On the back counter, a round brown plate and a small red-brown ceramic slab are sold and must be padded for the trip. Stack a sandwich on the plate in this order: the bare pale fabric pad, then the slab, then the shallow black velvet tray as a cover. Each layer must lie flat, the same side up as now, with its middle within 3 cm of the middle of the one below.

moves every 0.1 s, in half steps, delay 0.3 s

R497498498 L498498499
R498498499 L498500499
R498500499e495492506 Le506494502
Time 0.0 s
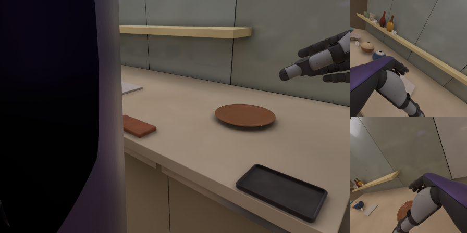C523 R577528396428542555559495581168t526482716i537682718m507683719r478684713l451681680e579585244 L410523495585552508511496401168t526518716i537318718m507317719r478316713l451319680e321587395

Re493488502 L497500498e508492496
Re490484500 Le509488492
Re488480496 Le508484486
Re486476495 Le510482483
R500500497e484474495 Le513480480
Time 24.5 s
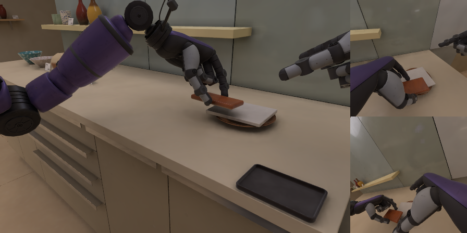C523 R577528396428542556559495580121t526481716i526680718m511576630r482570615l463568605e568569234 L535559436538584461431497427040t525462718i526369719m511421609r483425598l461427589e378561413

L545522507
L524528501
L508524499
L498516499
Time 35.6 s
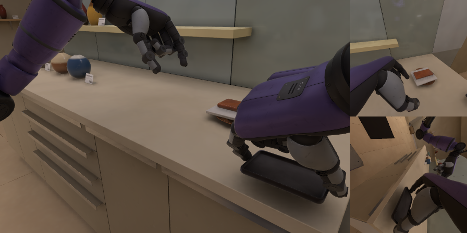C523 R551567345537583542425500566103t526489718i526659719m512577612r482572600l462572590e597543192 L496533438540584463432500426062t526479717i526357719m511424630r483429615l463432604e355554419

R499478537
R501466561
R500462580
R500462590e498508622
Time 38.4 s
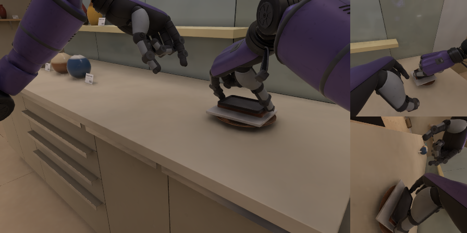C523 R554565438538583542426500567104t526489718i525659719m511579610r483576597l461573589e581537277 L496533438540584463432500426062t526479717i526357719m511424630r483429615l463432604e355554419

Rt500499500i500502500
Rt500498499i500503500
Rt500497499i500503500
Rt500496499i500511500m500499505r500499503l500499503
Rt500496499i501515500m500497512r501494506l502495505
Rm500497513r500498508l501498507
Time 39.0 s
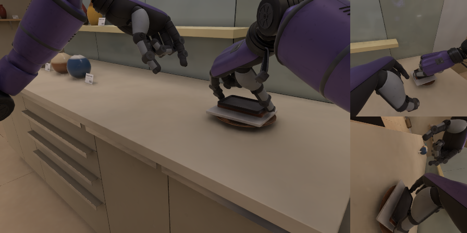C523 R554565438537583542426500567108t526486718i525662719m511579610r483576597l461573589e581537277 L496533438540584463432500426062t526479717i526357719m511424630r483429615l463432604e354554419

Ri501508499m500499512r500499506l502498510
Rt500499500i500505499m500500508r499502508l501499508
Rl501498507
Rm500500503r500500503l500500503
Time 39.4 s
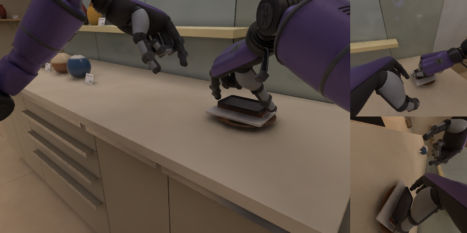C523 R555565438538583541426500567118t526482716i526677719m511576621r483571603l462570594e581537277 L496533438540584463432500426062t526479717i526357719m511424630r483429615l463432604e355554419

R498492499r500499503l501500502
R498484499
R498464496r500499503
R496442492r500499502
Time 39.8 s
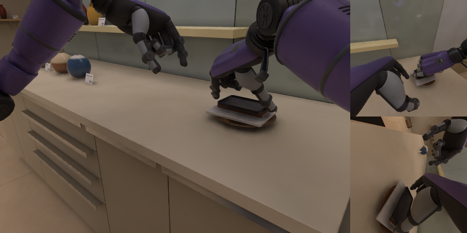C523 R555565438538583541426500567121t526481716i526682717m511576629r483573611l462568603e581537277 L496533438540584463432500426062t526479717i526357719m511424630r483429615l463432604e355554419

R493426477r500499502
R488422453
R482426428e518490486
R481436413
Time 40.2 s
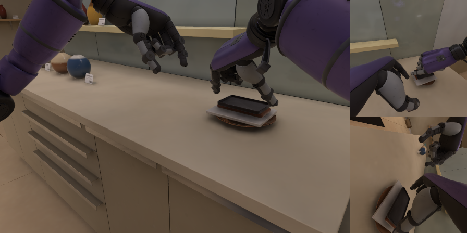C523 R554558437538583542426500567121t526481716i526682717m511576630r483571614l463568604e583534278 L496533438540584463432500426062t526479717i526357719m511424630r483429615l463432604e355554419

R477448407
R478456406
R479462412
R480466420
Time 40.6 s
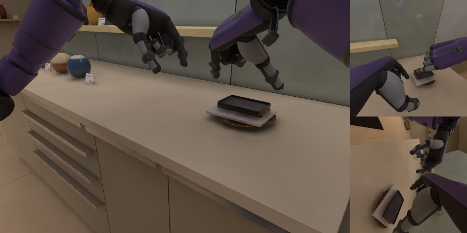C523 R551542423538582543426499567122t526481716i526682717m511576630r483571615l463568604e588533273 L496533438540584463432500426062t526479717i526357719m511424630r483429615l463432604e354554419

R482474434
R487478448 L498498499
R491486463
hold
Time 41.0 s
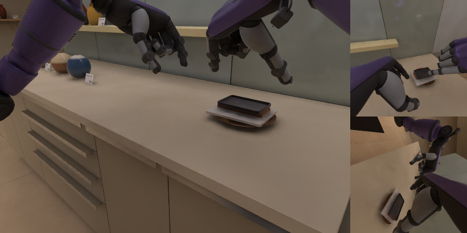C523 R547533404538581544426498567122t526481716i526682717m511576630r483571615l463568604e593533264 L496533438540584463432500427062t526479717i526357719m511424630r483429615l463432604e354554419

R498500496
hold
R498498499
hold
